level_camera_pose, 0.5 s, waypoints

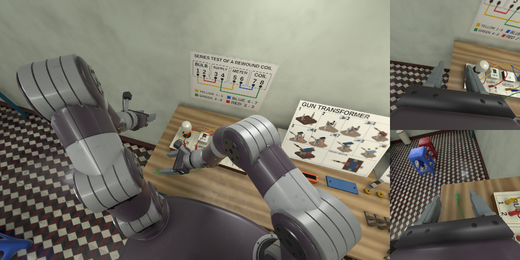R -121 655 316, -79 59 18, 22 0 97, 69. L -211 542 495, 25 62 74, 95 0 -31, 50. Base. Camera 787, 0 80 61, 100 0 0
R470664329421559518522500597069 L447635374525562574595500469050 B500500500

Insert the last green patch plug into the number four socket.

R470663329 L448635373525562574595500469050
